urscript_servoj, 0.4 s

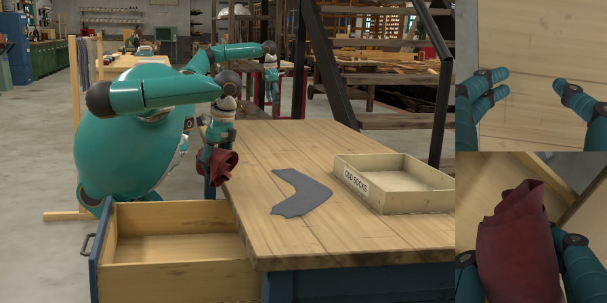R joints 142 130 -103 114 -70 103 138, 318 -478 881, -16 14 -98, 55 84 3, 2, tips 0 -18 145, 12 0 146, -12 2 146. L joints 103 116 -61 104 -78 91 -54, 453 501 932, 14 9 -99, 32 -95 -4, 50, tips 0 34 145, 12 -33 147, -12 -33 146. Torso joints 321. Base. Camera 484 -1645 1240, -11 96 -25, 99 12 2
servoj([2.4791, 2.2616, -1.7960, 1.9963, -1.2196, 1.8057, 2.4113]) # right
rq_move(251) # right
set_thumb([0.000, -0.018, 0.145]) # right
set_index([0.012, 0.000, 0.146]) # right
set_middle([-0.012, 0.002, 0.146]) # right
servoj([1.7998, 2.0236, -1.0652, 1.8143, -1.3557, 1.5823, -0.9492]) # left
rq_move(153) # left
set_thumb([0.000, 0.034, 0.145]) # left
set_index([0.012, -0.033, 0.147]) # left
set_middle([-0.012, -0.033, 0.146]) # left
set_torso([0.321])
set_base([0.000, 0.000, 0.0000])

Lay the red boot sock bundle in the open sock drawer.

servoj([2.1519, 2.3477, -1.6823, 1.8043, -1.1950, 1.7278, 2.2272]) # right
rq_move(255) # right
set_thumb([0.000, 0.007, 0.132]) # right
set_index([0.012, -0.020, 0.135]) # right
set_middle([-0.012, -0.017, 0.135]) # right
servoj([1.7996, 2.0228, -1.0654, 1.8144, -1.3567, 1.5827, -0.9485]) # left
set_thumb([0.000, 0.034, 0.146]) # left
set_middle([-0.012, -0.034, 0.147]) # left
set_base([0.000, 0.000, 0.0001])
